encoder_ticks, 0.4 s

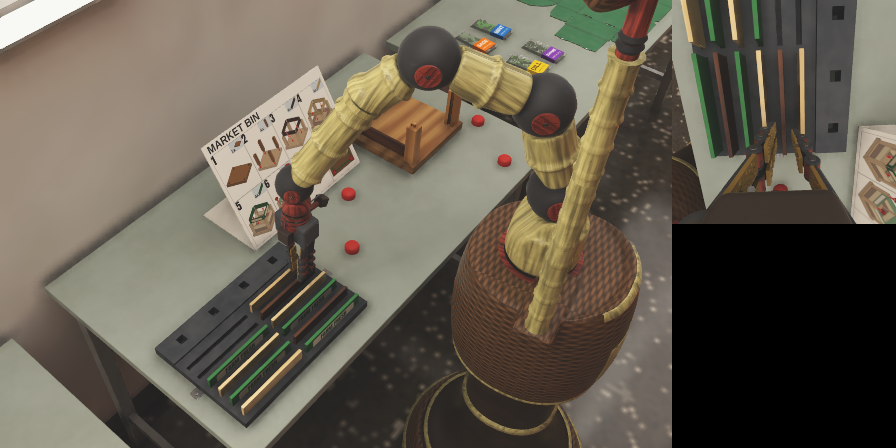R joints -24 19 39 91 0 31 -56, 522 220 906, 0 0 -100, 99 -17 0, 24. Torso joints 290. Base. Camera -118 1140 2306, 34 -57 -75, -86 -50 0
1773,2260,2491,3085,2043,2399,1413,24,290,0,0,2048

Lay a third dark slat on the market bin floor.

1771,2284,2500,3073,2043,2378,1416,24,290,0,0,2048
